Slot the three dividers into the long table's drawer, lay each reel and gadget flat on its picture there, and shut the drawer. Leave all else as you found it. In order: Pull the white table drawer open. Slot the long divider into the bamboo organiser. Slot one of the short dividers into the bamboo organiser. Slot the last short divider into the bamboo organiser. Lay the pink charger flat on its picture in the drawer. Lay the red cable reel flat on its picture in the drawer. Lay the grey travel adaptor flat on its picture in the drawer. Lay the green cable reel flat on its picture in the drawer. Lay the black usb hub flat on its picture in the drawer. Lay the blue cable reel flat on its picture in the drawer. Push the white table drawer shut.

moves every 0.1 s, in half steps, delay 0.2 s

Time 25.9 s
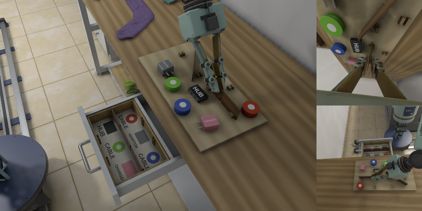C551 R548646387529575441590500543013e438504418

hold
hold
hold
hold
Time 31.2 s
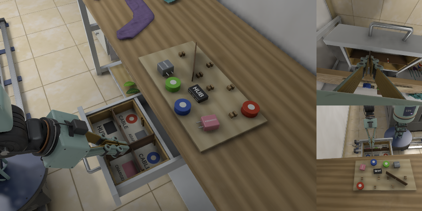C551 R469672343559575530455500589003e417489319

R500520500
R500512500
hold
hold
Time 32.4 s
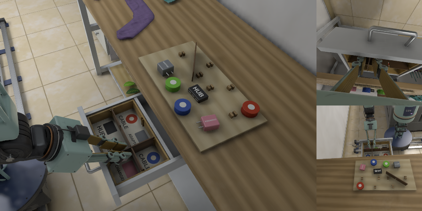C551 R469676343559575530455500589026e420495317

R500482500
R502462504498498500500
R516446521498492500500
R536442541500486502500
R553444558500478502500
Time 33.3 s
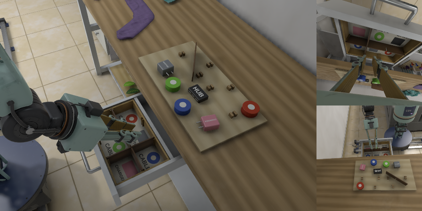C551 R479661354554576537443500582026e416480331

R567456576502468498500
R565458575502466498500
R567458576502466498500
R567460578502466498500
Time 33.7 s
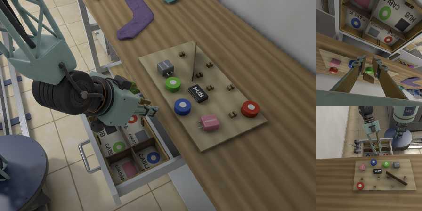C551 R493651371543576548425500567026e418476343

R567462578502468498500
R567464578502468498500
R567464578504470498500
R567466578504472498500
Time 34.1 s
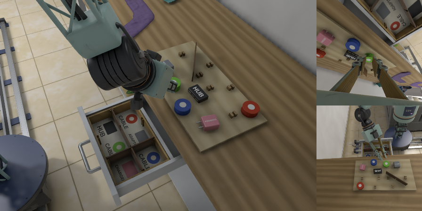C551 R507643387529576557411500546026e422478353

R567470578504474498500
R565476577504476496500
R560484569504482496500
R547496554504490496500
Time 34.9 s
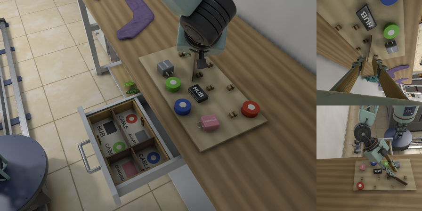C551 R532634415509576564401499515026e435492370

hold
R500514498
R502528498
R502540500500502500500
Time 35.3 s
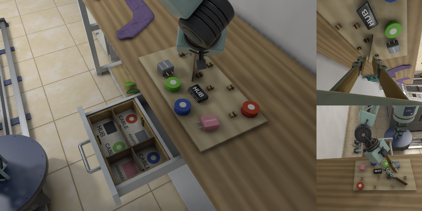C551 R532635416511575565401500516026e435492370

R500542500500502500487
R500538500
R500532500
R500516500
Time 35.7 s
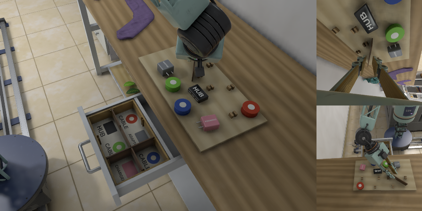C551 R532642415511575565401500517026e437497370

hold
hold
R500500500500500500487
hold
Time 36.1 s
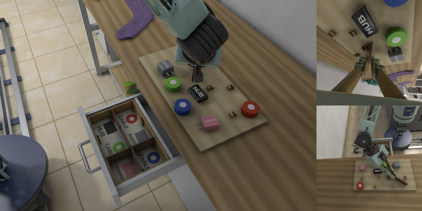C551 R532646415511575565401500517013e439499369

hold
hold
hold
hold
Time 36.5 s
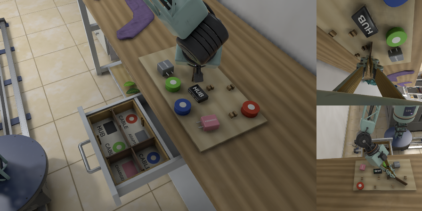C551 R532646415511575565401500517003e439499369

R500484500
R496466496500502500500
R477454484500508500500
R455456468500516500500
R433464452500524500500
R418472441500528502500
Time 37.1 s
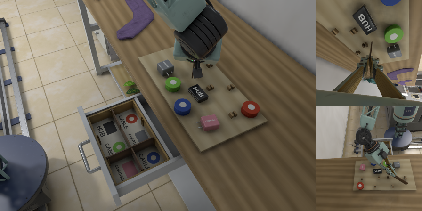C551 R530640414513575565402500519003e436494369

R410482438500532504500
R408488436498532504500
R408496438498534504500
R410500438499534506500
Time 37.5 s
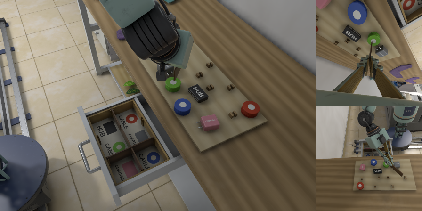C551 R514634402528574561409502541003e422476363

R410504438501536506500
R410510438500534504500
R410516438498534504500
R412522437498534504500
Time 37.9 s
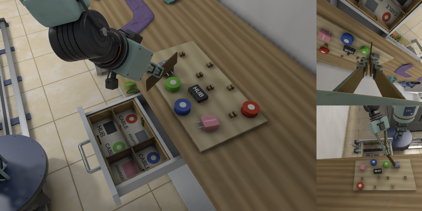C551 R495633389543574551423501564003e410464357

R412530439498534504500
R416540441500532502500
R423554445500526504500
R431566448500520504500
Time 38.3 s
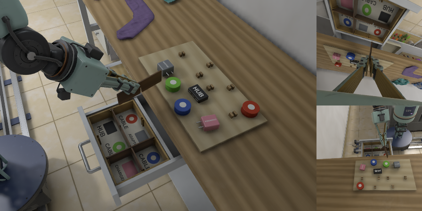C551 R476637375555574539442501581003e404460351

R446578461498512502500
R466584475
R485572487
R493550495
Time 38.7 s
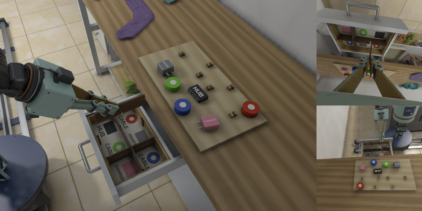C551 R461650365560574530455500589003e410469339

R500524500
hold
R500500500
hold
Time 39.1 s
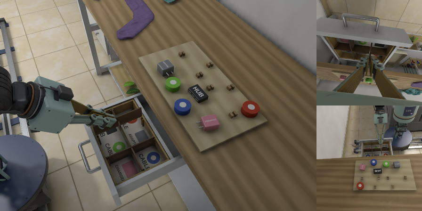C551 R459661363559575530455500589003e418481334

R500502500
R502508502
R504516502
R502520502
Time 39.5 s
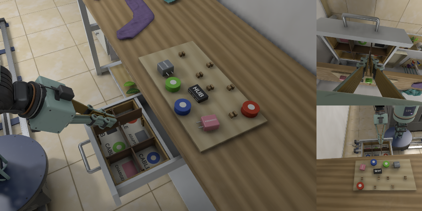C551 R459662363559575529455500589003e418480335

R500522500
R500526500
R500534500
R500538500
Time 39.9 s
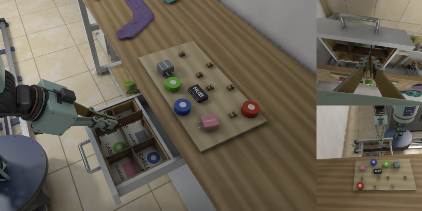C551 R459665363559575529455500589003e420484334

R500542500500502502500
R500540500
R500534500
R500522500
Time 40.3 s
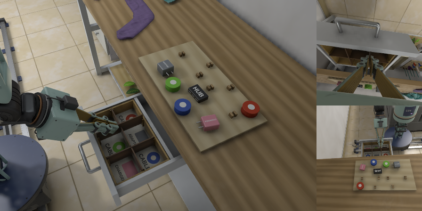C551 R459672363559575530455500590003e425492332

hold
hold
R500508500498500502520
R500504500
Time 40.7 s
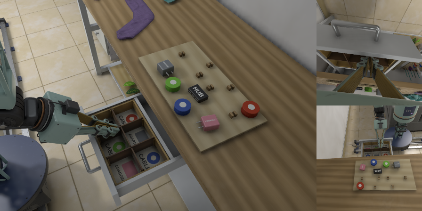C551 R459676363560574530456500590003e427496331

R500502502500500502500
hold
hold
hold
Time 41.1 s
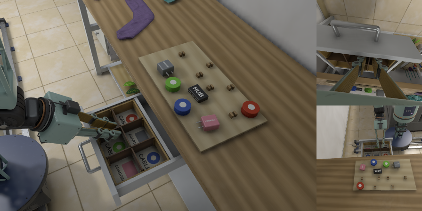C551 R459676363559575530456500590026e427496331

hold
R500482500
R502462500498500500538
R514440497490498503500
R530430495481496508500
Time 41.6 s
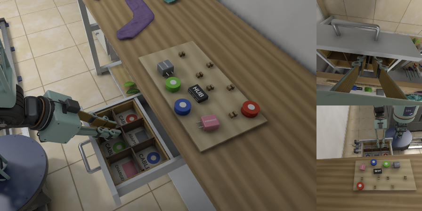C551 R459674363559575529456500590026e427495331

R554428495473496512500
R574434493467498517500
R592444494468502521500
R596448494470508523500
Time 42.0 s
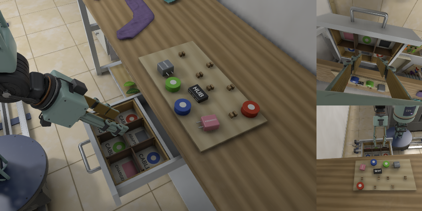C551 R467660362554582520453510588064e417476344

R590458494474512522500
R580466497480512520500
R574470493483512518500
R574472493489514517500
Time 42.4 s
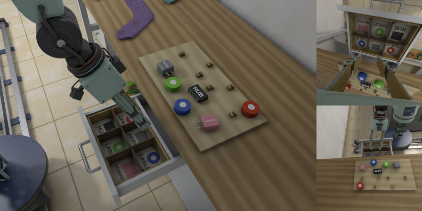C551 R485651361540591502454518587064e411463364

R576470491495516516500
R581470487498518518500
R585478488498520520500
R596480492500524522500
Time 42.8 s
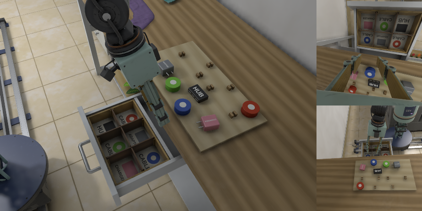C551 R500645360527596494461517590064e413464372

R600480491506524522500
R598486493510522519500
R596494494511518515500
R594502494513516511500
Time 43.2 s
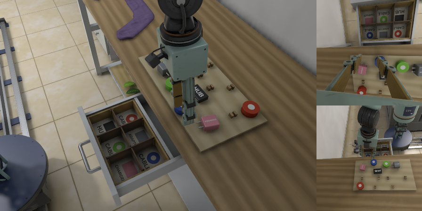C551 R520640358508599493474508596064e423476372

R572514494508510505500
R548522494
R522518498
hold
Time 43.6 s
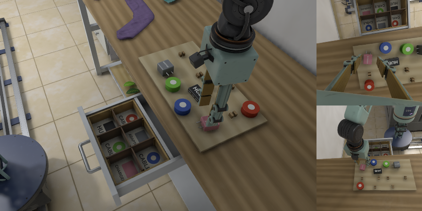C551 R537641357497600500483499599064e436495369

hold
hold
R502518496500498496500
R503532494500496498485
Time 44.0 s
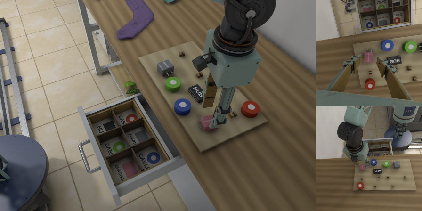C551 R538642357499600500483500598064e438498368

R502540496
R502534500
R500520500500500498500
hold
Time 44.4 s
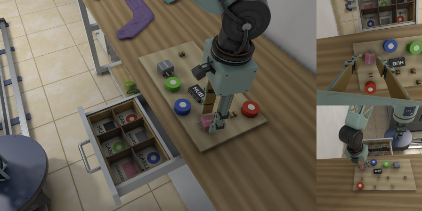C551 R539648356500600500481500598052e439500368

hold
R500498500500500500489
hold
hold
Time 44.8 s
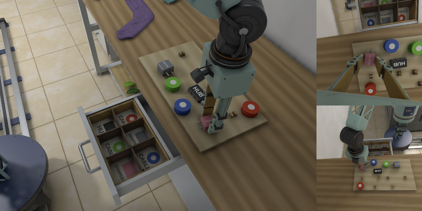C551 R539650356501600500481500598046e440501367

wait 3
R498486500
R492470497500502500500
R465466487500506500500
R436478476500512500500
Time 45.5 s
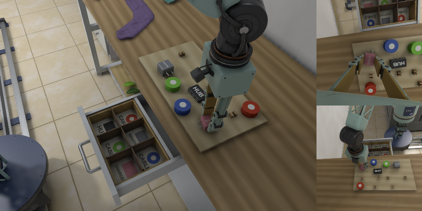C551 R538648356501600500481500598041e439501368

R415492469502516500500
R407502466502518502500
R404512464500518504500
R404518464500520504500
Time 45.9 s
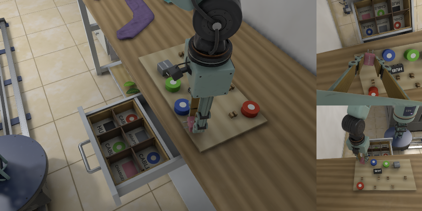C551 R525645351503600500490500600041e432489365

R404520464500520504500
R404522464501520506500
R407526466499520506500
R409530466498520504500
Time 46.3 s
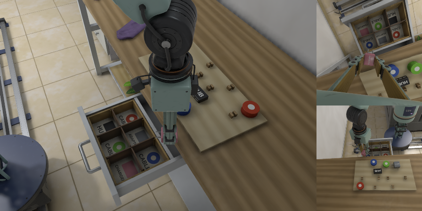C551 R504649343503600501505499600041e424479360

R407534468500518504500
R411536468500518504500
R421540469500514504500
R434544476498510502500
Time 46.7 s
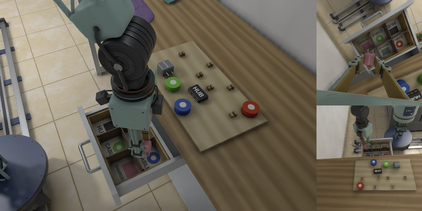C551 R485655336502600501519499598041e419474354

R459542486498506502500
R479534494
R496520498
R500508500500500502500
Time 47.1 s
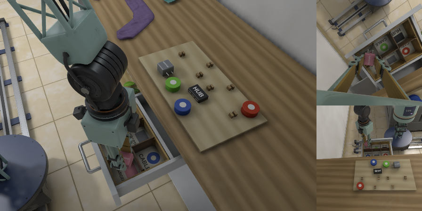C551 R473664332502600500526499597041e418475348

hold
hold
R500512500
R500526500
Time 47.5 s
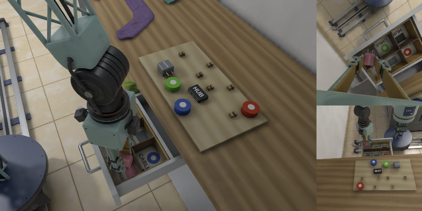C551 R473666332501600500526500597041e419477348

R500540500
R500544500
R500544500
R500540500
